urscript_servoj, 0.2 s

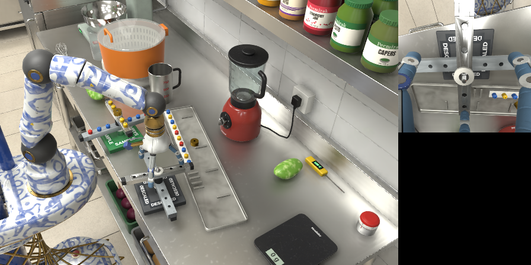R joints 51 10 18 107 -5 63 -80, 383 -235 144, -1 -3 -100, 65 76 -3, 142, tips 0 -81 147, 70 40 147, -70 40 147. Torso joints 522. Base. Camera 27 -1113 1107, 38 65 -65, 87 -49 2
servoj([0.8884, 0.1744, 0.3092, 1.8704, -0.0895, 1.0974, -1.4039])
rq_move(0)
set_thumb([0.000, -0.081, 0.147])
set_index([0.070, 0.040, 0.147])
set_middle([-0.070, 0.040, 0.147])
set_torso([0.522])
set_base([0.000, 0.000, 0.0000])

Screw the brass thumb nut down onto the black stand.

servoj([0.8868, 0.1741, 0.3099, 1.8649, -0.0892, 1.1029, -1.4023])
set_thumb([0.000, -0.082, 0.147])
set_index([0.070, 0.040, 0.146])
set_middle([-0.071, 0.041, 0.147])
set_base([0.000, 0.000, -0.0004])
